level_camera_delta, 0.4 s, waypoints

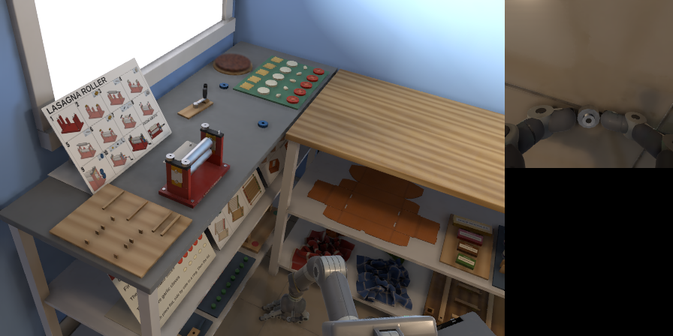R 315 1866 1270, -2 100 0, -99 -2 17, 27, tips 0 -27 158, 30 125 157, 0 24 160, -30 121 160. Base. Camera 1870, 5 62 79, 100 -8 0

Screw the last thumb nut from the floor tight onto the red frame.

R499501500500500500489t500505500i500500500m500493500r500503497 B500500500
